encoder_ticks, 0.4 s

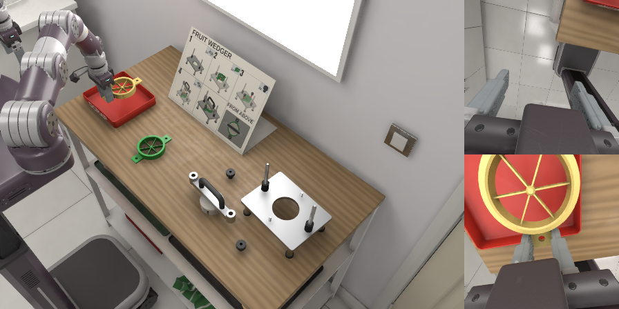R joints -45 82 -9 72 -1 35 46, 417 174 1000, 0 -1 -100, 0 -100 1, 29. L joints 49 10 36 119 -1 15 -49, 239 402 1154, 0 1 -100, 0 -100 -1, 94. Torso joints 967. Base. Camera -90 -993 2129, 44 44 -78, 71 -70 0
1532,2980,1945,2864,2039,2451,2575,29,2608,2159,2462,3397,2041,2214,1494,94,967,0,0,2048

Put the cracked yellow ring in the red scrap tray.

1531,2980,1945,2864,2038,2450,2577,1,2609,2159,2462,3397,2041,2214,1493,94,967,0,9,2048
